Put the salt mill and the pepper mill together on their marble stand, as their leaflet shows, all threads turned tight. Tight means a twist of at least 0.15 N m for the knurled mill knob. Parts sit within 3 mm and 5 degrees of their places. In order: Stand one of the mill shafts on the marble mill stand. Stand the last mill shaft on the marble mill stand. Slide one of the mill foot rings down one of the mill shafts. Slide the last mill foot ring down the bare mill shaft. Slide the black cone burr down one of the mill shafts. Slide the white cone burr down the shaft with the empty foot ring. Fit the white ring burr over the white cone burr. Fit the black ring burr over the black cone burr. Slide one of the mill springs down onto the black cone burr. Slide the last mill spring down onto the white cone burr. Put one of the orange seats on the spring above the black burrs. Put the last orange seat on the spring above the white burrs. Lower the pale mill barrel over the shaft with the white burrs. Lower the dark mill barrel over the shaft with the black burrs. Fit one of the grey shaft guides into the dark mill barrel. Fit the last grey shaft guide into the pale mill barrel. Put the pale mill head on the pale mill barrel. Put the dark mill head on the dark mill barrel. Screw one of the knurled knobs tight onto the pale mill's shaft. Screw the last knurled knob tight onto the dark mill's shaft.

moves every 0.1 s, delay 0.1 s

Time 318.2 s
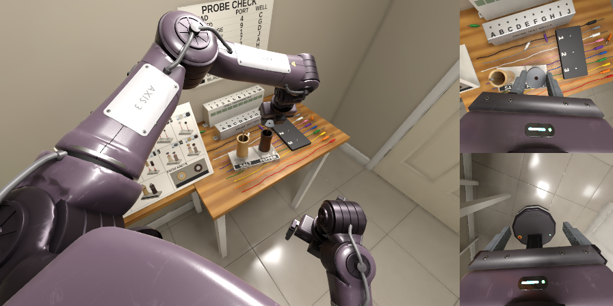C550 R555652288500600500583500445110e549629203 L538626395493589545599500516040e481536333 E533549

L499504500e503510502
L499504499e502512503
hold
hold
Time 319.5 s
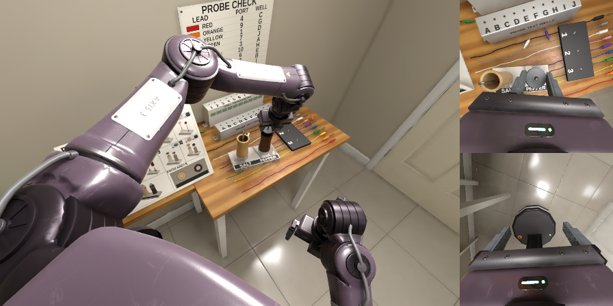C550 R555652288500600500583500445110e549629203 L538636395493589544599500516040e481545334 E533549

hold
hold
hold
hold
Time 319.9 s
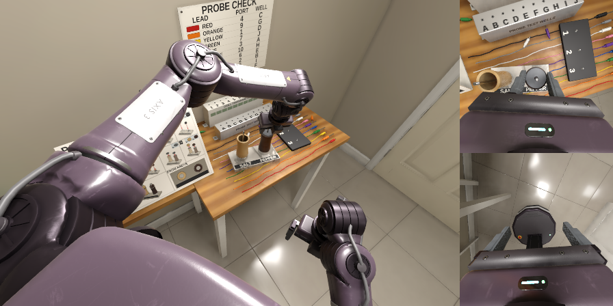C550 R555652288500600500583500445110e549629203 L538637395492589544599501516053e482546334 E533549

hold
hold
hold
L500493494
L500485488
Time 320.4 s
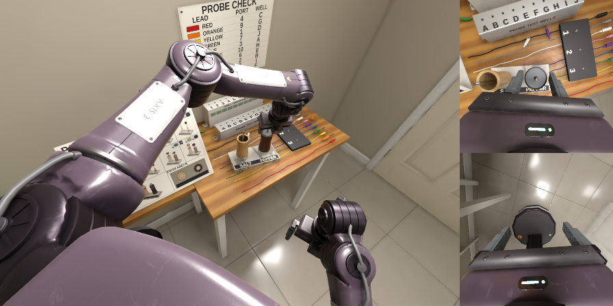C550 R555652288500600500583500445110e549629203 L538636394492589544599501516053e482545334 E533549

L499474481
L495464476
L486458477500501500500
L476456480
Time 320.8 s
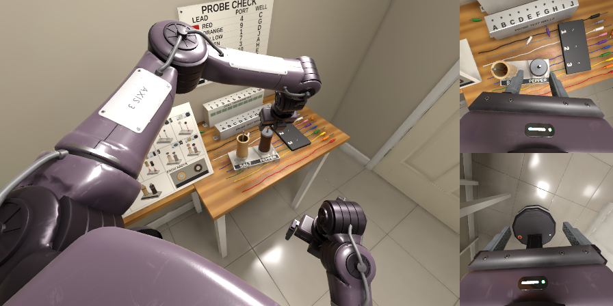C550 R555652288500600500583500445110e549629203 L535622386493589545599500515053e473536335 E533549

L471455483500501500500e468468497
L470456485500502500500e469463491
L472459485e473463487
L475463486499501501500e478465484
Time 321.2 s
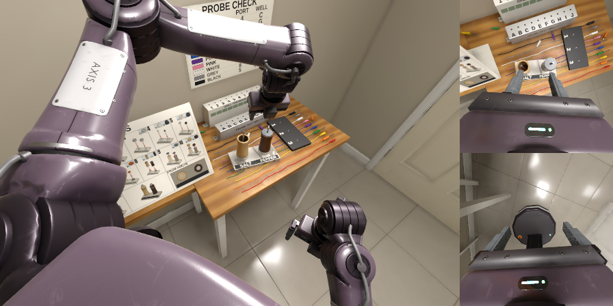C550 R556652288500600500583500445110e549629203 L523603379495589546599500513053e459521332 E533549

L480470489e482475487
L486480491e487488492
L492488495500500500500
L496493497
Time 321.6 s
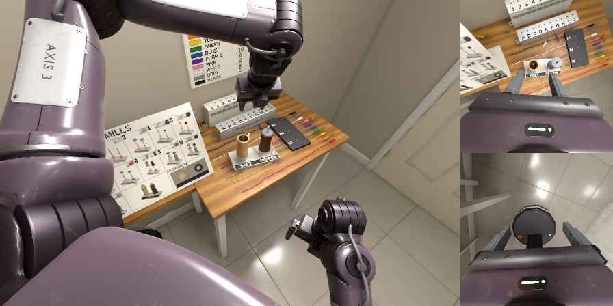C550 R556652288500600500583500445110e549629204 L517594376495589545599500512053e452513328 E533549

L498496498
hold
hold
hold
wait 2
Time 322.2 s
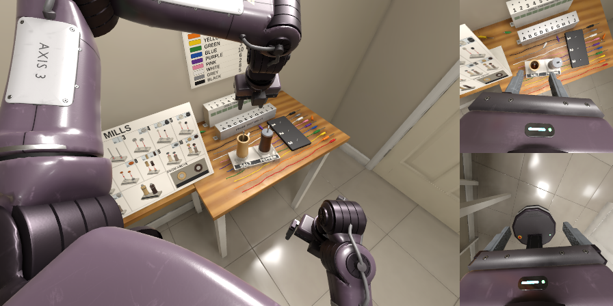C550 R556652288500600500583500445110e549629204 L516593376495589545599500512053e451513327 E533549

L501499498
hold
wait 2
B499501502
L500499499 B498505510
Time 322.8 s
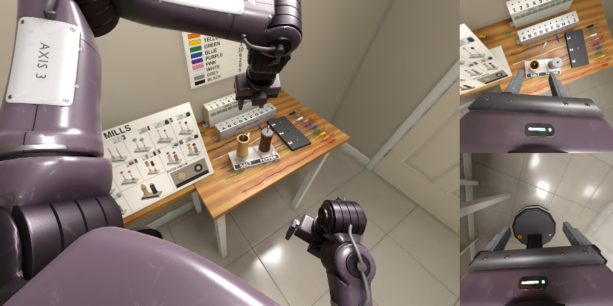C550 R555652288500600500583500445110e549629204 L516593376494589545599500512053e451513327 E533549

B495511521
B492517532
B489522541
B487526551
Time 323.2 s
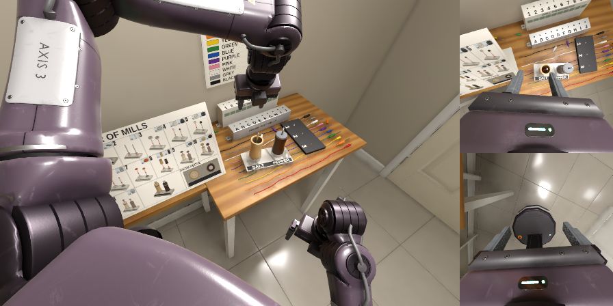C550 R555652288500600500583500445110e548629203 L516593376494589545599500512053e450513327 E533549

B485530559
B483533565
B481535570
B480537574
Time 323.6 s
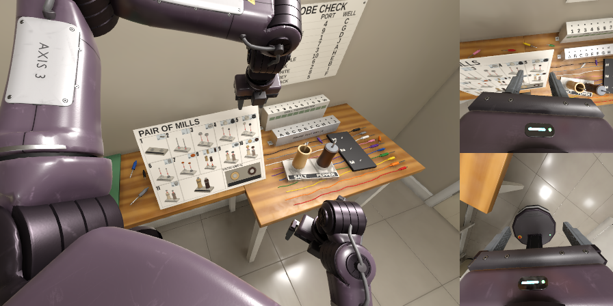C550 R555652288500600500583500445110e549629203 L516593376494589545599500512053e450513327 E533549

B479538577
B479539578
B479538576
B480537574
